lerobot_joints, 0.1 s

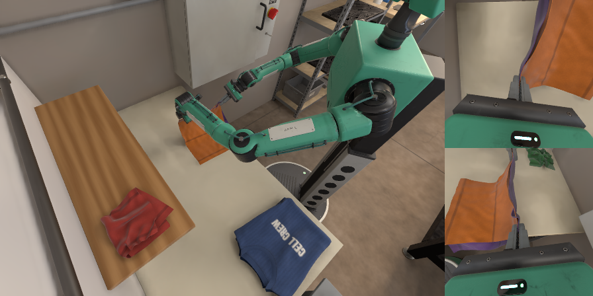R joints 38 36 -63 101 28 -44 -1, 640 -84 929, 61 44 -65, 77 -52 37, 3. L joints 65 20 -73 57 75 -61 -95, 784 111 938, 23 -33 -92, -76 53 -38, 3. Torso joints 781. Base. Camera 405 824 1776, 13 -57 -81, -96 -29 5
{"right_j1.pos": 37.8, "right_j2.pos": 35.9, "right_j3.pos": -62.7, "right_j4.pos": 101.1, "right_j5.pos": 28.0, "right_j6.pos": -43.9, "right_j7.pos": -0.8, "right_grip.pos": 3, "left_j1.pos": 64.7, "left_j2.pos": 20.2, "left_j3.pos": -72.9, "left_j4.pos": 56.7, "left_j5.pos": 74.9, "left_j6.pos": -61.1, "left_j7.pos": -95.0, "left_grip.pos": 3, "t1.pos": 780.8, "forward.pos": 0.0, "left.pos": 0.0, "turn_left.pos": 0.0}

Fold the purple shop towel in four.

{"right_j1.pos": 37.9, "right_j2.pos": 35.7, "right_j3.pos": -62.7, "right_j4.pos": 100.9, "right_j5.pos": 27.9, "right_j6.pos": -43.9, "right_j7.pos": -0.8, "right_grip.pos": 0, "left_j1.pos": 64.8, "left_j2.pos": 20.0, "left_j3.pos": -72.8, "left_j4.pos": 56.3, "left_j5.pos": 75.0, "left_j6.pos": -61.1, "left_j7.pos": -95.3, "left_grip.pos": 0, "t1.pos": 780.8, "forward.pos": 0.2, "left.pos": -0.2, "turn_left.pos": 0.0}
